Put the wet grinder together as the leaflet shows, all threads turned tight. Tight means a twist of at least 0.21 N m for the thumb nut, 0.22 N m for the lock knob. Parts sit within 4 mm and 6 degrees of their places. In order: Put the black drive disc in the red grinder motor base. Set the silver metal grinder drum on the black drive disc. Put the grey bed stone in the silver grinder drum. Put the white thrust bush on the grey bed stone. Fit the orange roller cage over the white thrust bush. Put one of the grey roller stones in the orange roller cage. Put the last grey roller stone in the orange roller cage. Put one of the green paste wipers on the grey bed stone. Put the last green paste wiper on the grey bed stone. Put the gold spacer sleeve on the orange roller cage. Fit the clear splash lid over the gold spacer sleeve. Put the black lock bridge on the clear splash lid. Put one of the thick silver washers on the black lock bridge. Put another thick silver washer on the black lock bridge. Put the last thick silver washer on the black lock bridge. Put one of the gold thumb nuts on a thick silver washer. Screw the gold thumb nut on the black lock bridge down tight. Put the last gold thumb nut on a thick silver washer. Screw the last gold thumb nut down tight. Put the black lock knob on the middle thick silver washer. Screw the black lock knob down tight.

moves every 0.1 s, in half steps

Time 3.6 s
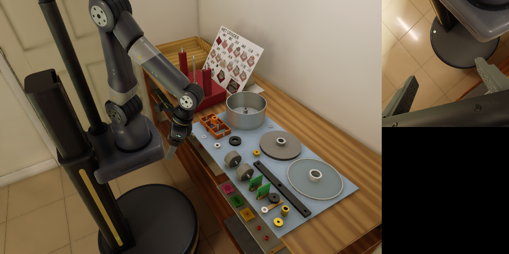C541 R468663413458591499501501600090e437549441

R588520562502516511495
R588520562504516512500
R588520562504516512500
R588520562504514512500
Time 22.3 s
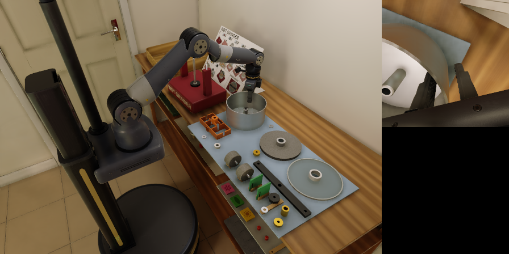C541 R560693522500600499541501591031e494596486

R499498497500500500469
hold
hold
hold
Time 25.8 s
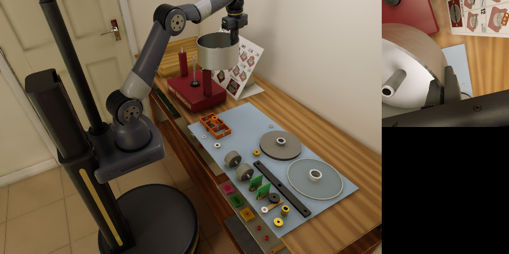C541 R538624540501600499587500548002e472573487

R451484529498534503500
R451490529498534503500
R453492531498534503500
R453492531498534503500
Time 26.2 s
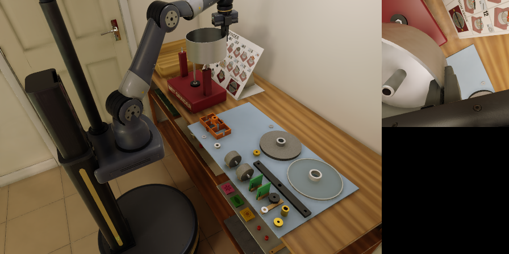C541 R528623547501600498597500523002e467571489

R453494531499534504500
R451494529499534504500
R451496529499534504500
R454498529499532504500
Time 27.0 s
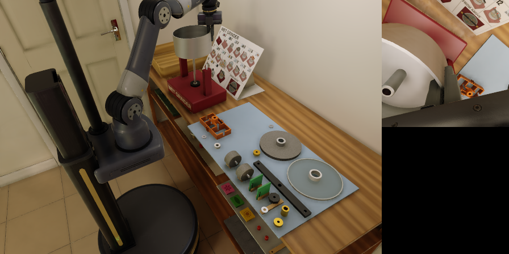C541 R513626558502600497599498483002e460569493

hold
R499494497503500507500
hold
R496492495504500505500
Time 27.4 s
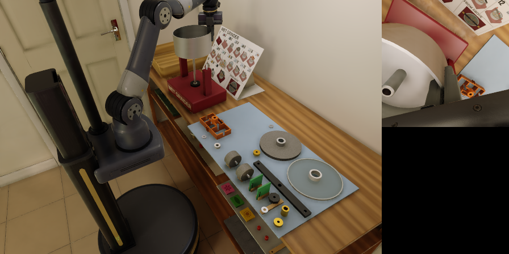C541 R514626558500600498599500483002e460569493

hold
hold
R497494498501500506500
hold
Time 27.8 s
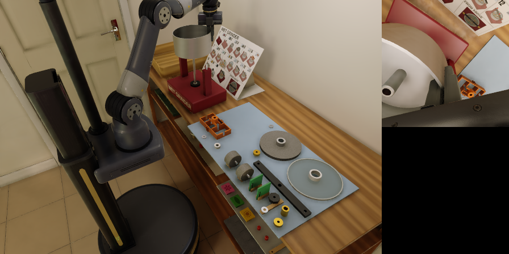C541 R513626558500600499599500484002e460569493

R498494496
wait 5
R496494495
hold
hold
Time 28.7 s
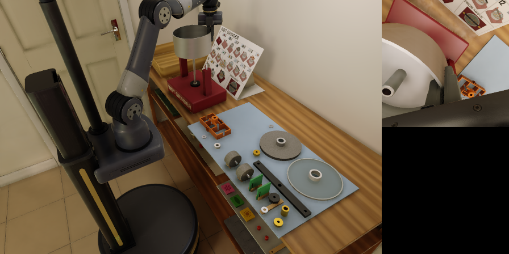C541 R513626558500600499599500483002e460569493

hold
R497506498
R497518498503500507500
R495522497
R496518495
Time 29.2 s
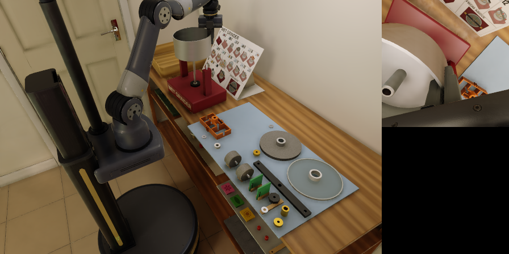C541 R513630558499600500599501483002e460569493

R496516495
R497516498
R497516498
R497516498
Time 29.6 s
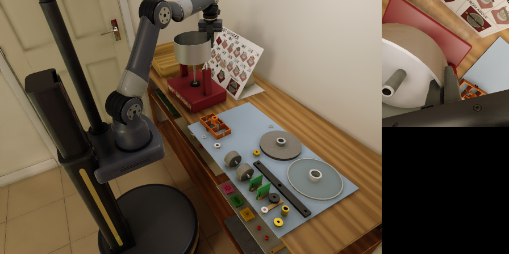C541 R513635558499600500599501483002e460569493

R498514496
R498510496
R498504496
hold
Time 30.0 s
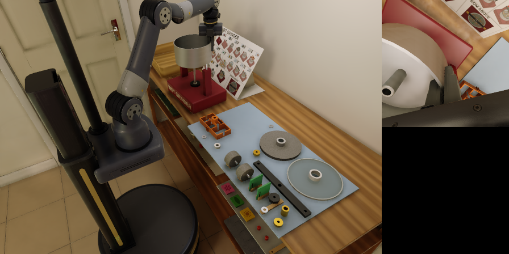C541 R513638558499600500599501483002e461569493

hold
hold
R497504498
R497518498
R497536498
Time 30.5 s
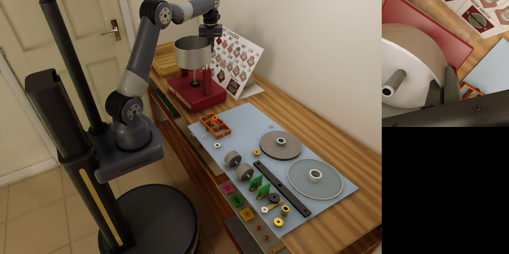C541 R513641558499600500599501483002e461569493

R498546496
R496552495
R496550495
R497552498
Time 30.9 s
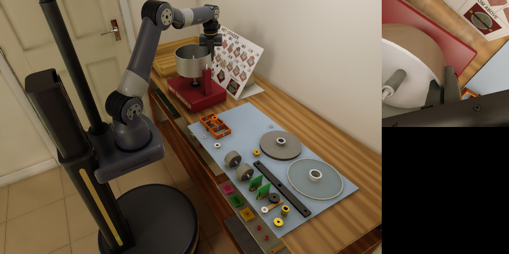C541 R513653558499600500599501483002e462571495

R497552498
R498552496
R496550495
R498544496
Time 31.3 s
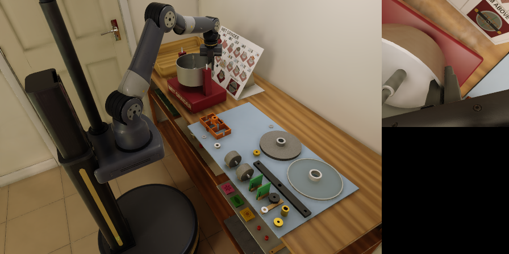C541 R513666558499600500599501483002e464574497

R497536498
R497526498
R497512498
R498502496
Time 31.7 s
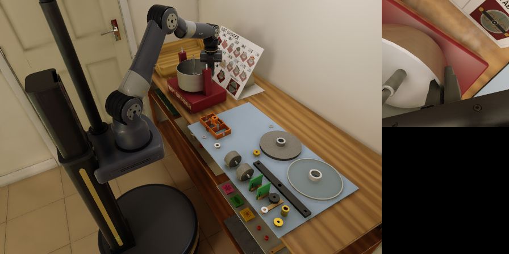C541 R513673558499600500599501483002e466577499

hold
hold
R498500496499500497523
hold
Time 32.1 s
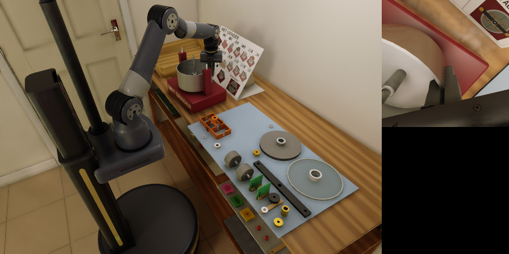C541 R513673558500600500599500483007e465576499

R497500498
R499500497501500503500
hold
hold
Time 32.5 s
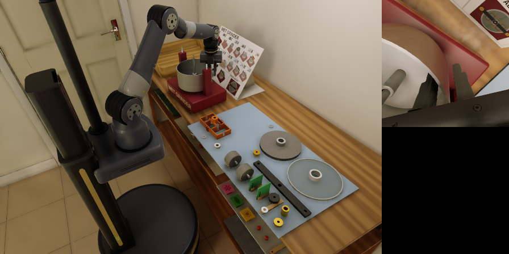C541 R513674558499600500599501483025e466577499

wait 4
R500496500
hold
R499498497
hold
R499496497
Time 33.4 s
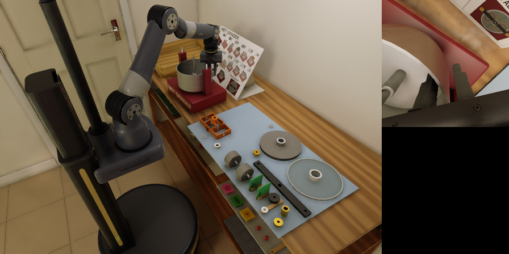C541 R513674558499600500599501483025e466577499

R499484497
R499468497
R499444497
R504426491500500500503
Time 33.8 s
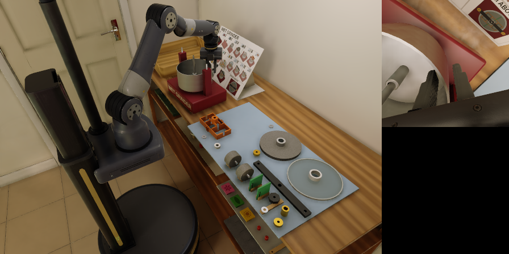C541 R513667558499600500599501483025e464575498

R519428465503500499500
R537442435506502499500
R547460416508502498500
R552474412508502498505
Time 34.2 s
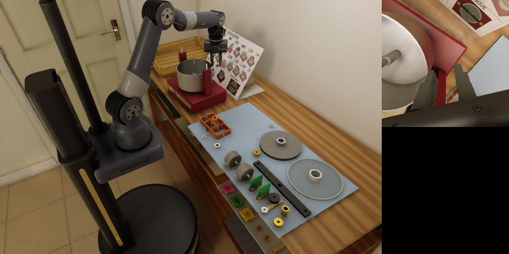C541 R520655547500600504598501483028e464568488

R555484409508502498500
R552492410508502498500
R553498408508502498500
R554506411508502498505
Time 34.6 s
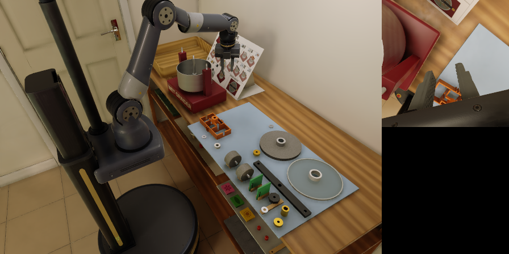C541 R532653527501599510598501481033e466564477

R555516409509502497500
R551524411508502498503
R551528414507502497500
R550534416507502497500
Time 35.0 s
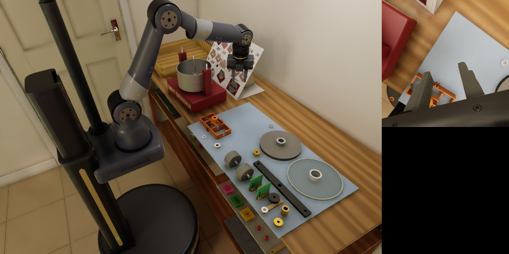C541 R544658508503599517598501480041e472565468

R549536415508502498500
R550536416508502498505
R550536416508502496500
R550536416508502496500
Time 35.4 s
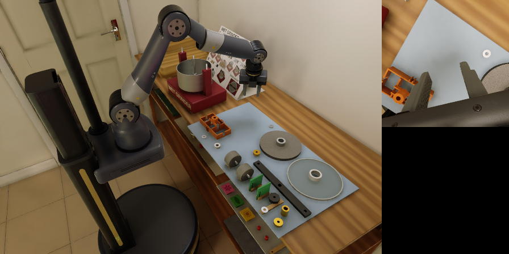C541 R555666490504597523598501478046e480569460

R549536415508502498500
R549536417508502498505
R550536416507502497500
R549536417507502497500
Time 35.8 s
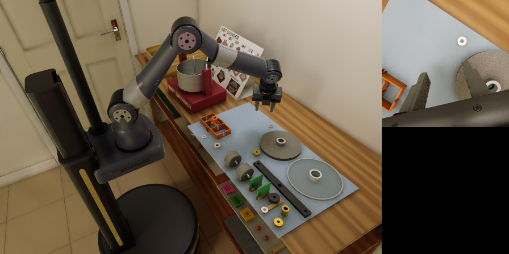C541 R567674472506595529597501477051e489577451

R549536417507502497500
R549536417508502496505
R545534424507502497500
R537530435507502497500
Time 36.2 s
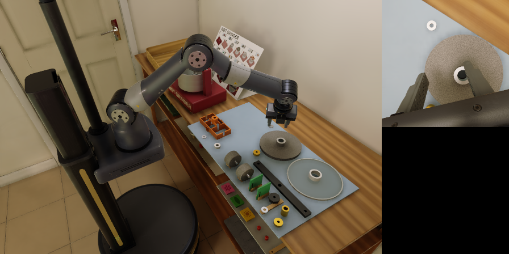C541 R578682454508594534597501476056e498588441

R523528460
R509526480
R502514494
R498504499
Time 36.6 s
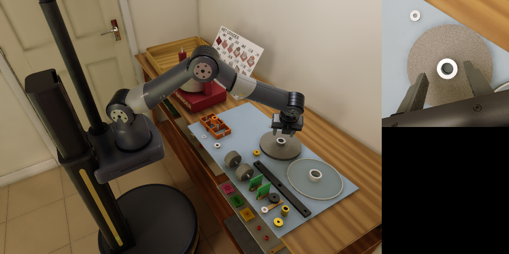C541 R581688449508593536597501475056e502594437

hold
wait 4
R499498502
hold
R497498501
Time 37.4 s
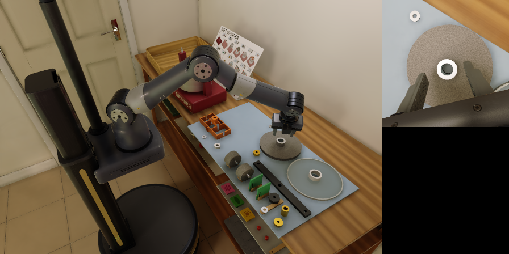C541 R581688449509593536597501475056e501594437

hold
hold
R497508501
R497518501
R497532501
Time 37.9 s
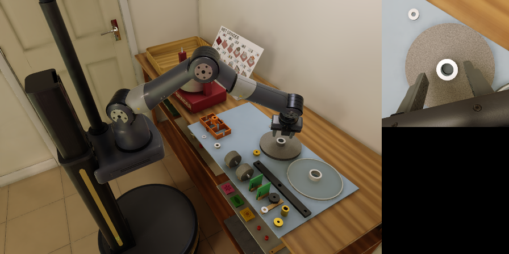C541 R581690449509593536597500475056e502595437

R497538501
R497536501
R498526499
R498520499
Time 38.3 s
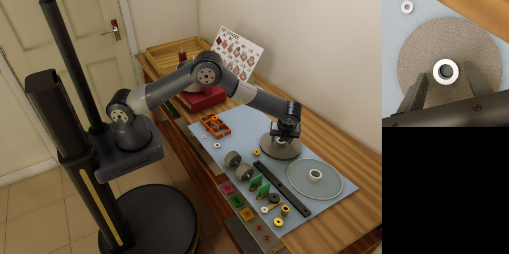C541 R581698449508593536597501475056e504598437

R498516499
R498508499
hold
hold
R497498501500500500460
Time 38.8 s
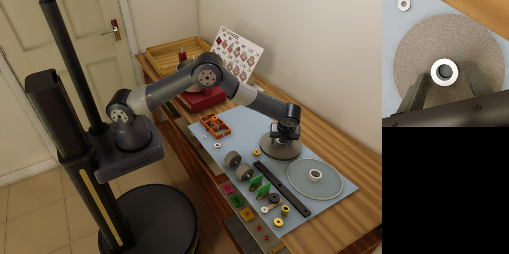C541 R581700449509593536597501475056e505600437

R497498501500500500460
R497498501500500500460
R498498499500500500460
R497498501502500501490
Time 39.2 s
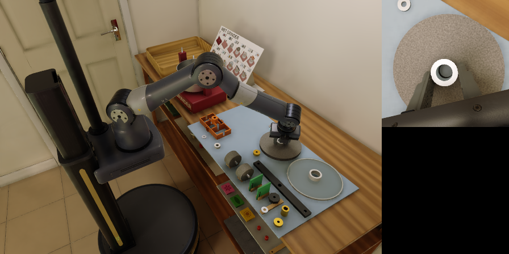C541 R581700449509593536597501475037e505600437

R497498501502500501490
R497498501500500500490
hold
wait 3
R497484501
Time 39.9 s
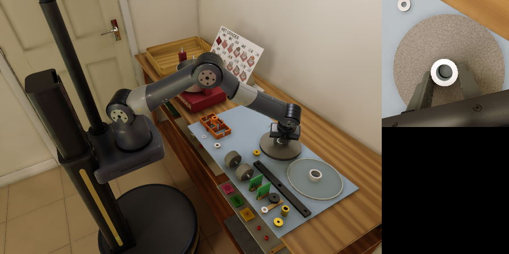C541 R581700449509593536597501475037e505600437

R495466504
R485444519
R471426536
R456424554
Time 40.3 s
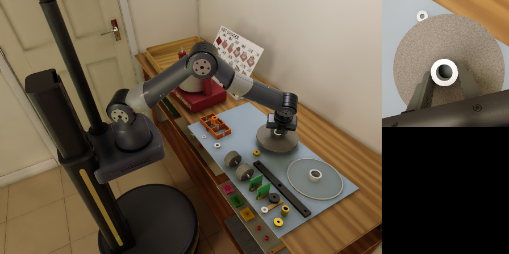C541 R576689454509593536597501475037e500592439

R445426567501498498500
R439430572
R442430572
R444432568502498501500
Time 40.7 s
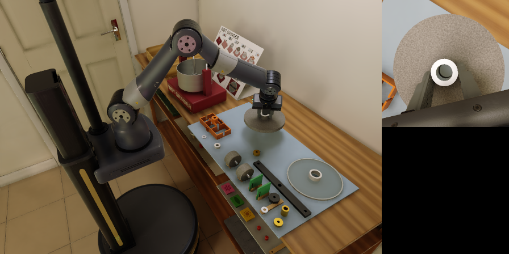C541 R564675470509593536597500476037e489576447

R444432568
R443430570
R443432570501498498500
R443432570
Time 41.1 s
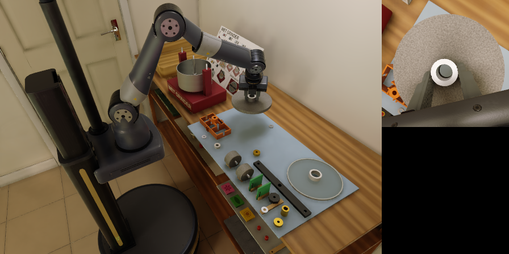C541 R551662485508593536597500477037e476565454

R441432569502498501500
R443430570502498501500
R443432570
R443430570501498498500
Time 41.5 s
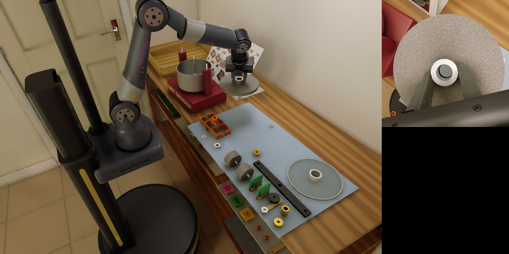C541 R539648501507593536598501478037e463558458

R441432569
R440434570503496499500
R440438570
R440442573
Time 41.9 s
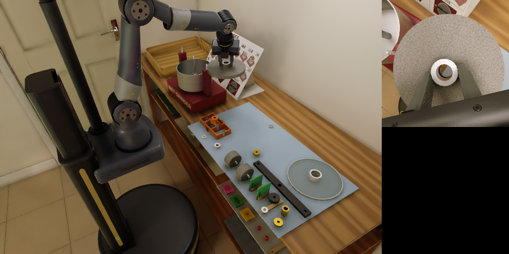C541 R526635517507593536598501480037e451553460

R437448578500498500500
R433458580
R433468580503498499500
R432474582503498499500
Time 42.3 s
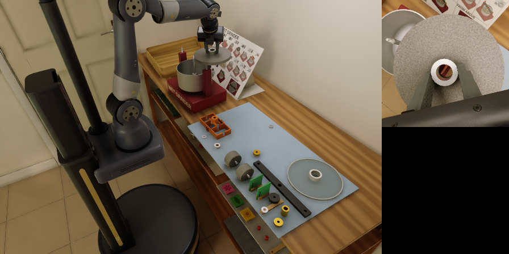C541 R511628535507593536598500481036e444552463

R433484580
R432492582502498501500
R432498582
R438502574501498498500
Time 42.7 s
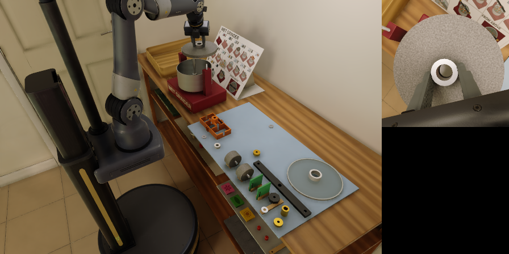C541 R497628553506593536598501482036e441552468

R444506564501496498500
R463512540
R483516518
R496508502
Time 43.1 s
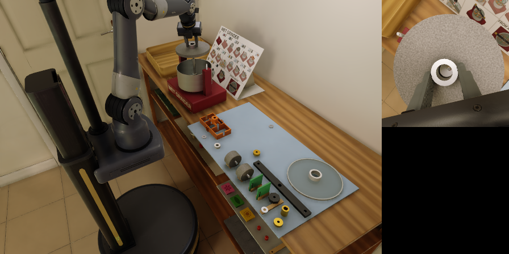C541 R490632561506593536599500484036e441553473

R499498497
hold
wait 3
R502492494
hold
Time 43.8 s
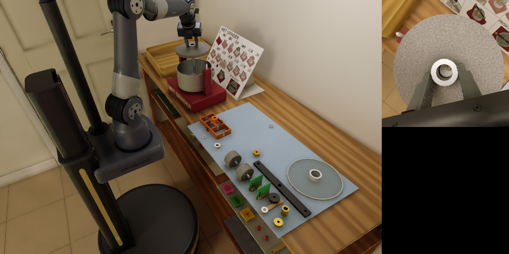C541 R490633561506593536599500484036e441553473

hold
hold
R499506494
R500520493
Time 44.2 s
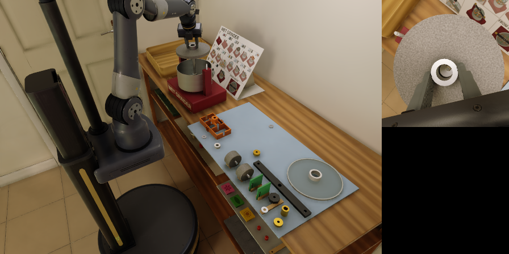C541 R490635561506593536599500484036e441553473

R500538493
R499550494
R498558496
R499560497
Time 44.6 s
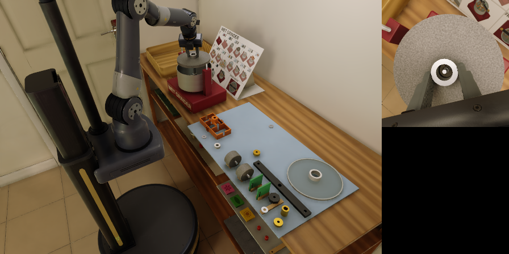C541 R490647561506593536599500484036e443555476

R499560497
R499560494502500501500
R499552494
R499542494
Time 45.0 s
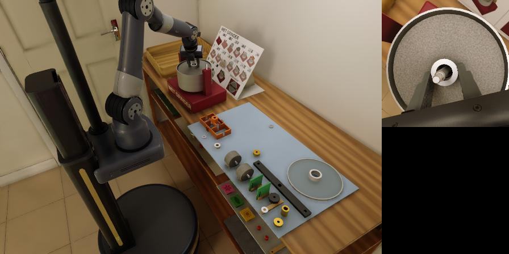C541 R490661561505593537599501484036e447558481

R498528496
R498516496
R499510497
R498510496
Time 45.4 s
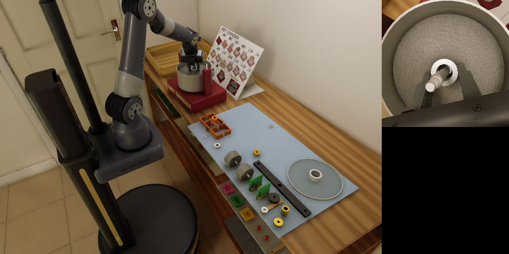C541 R490666561505593537599501484036e449559484

R499506494
hold
hold
R501506496
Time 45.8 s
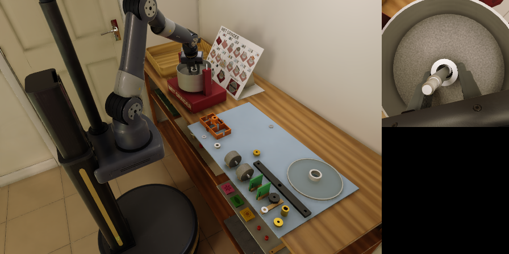C541 R490668561505593537599501484036e449560485

R499522497
R499536497
R499540497
R499530494
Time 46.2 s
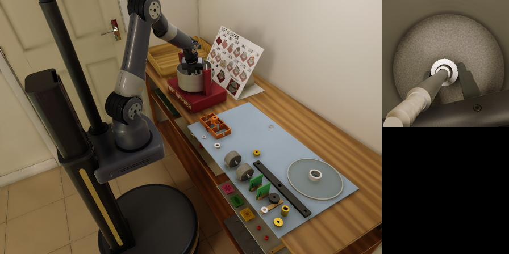C541 R490677561505593536599501483036e452563489

R499518494
hold
R498496496
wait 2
R499502497500500500513
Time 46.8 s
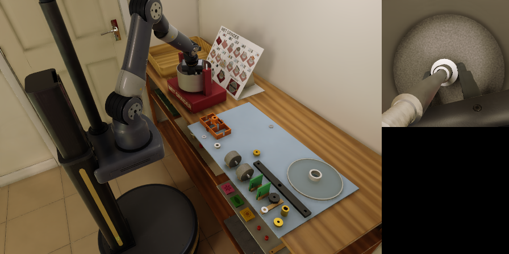C541 R490679561506593537599500484036e453564490

hold
hold
hold
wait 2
R499484497
